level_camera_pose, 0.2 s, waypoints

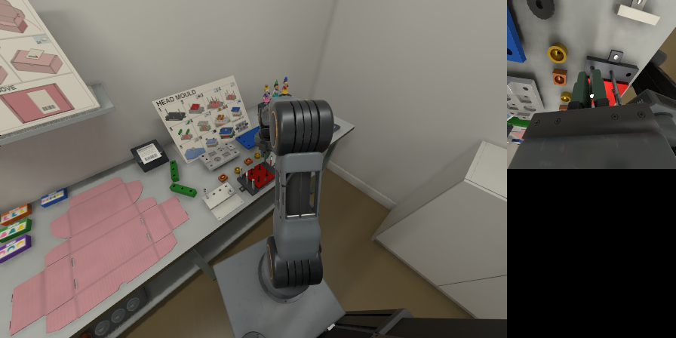R 57 537 556, 0 100 0, 89 0 -46, 9. Base. Head -27 49. Camera 612, 0 76 65, 100 0 0
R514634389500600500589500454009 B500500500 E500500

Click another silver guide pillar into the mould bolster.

R514634389500600501589500454024
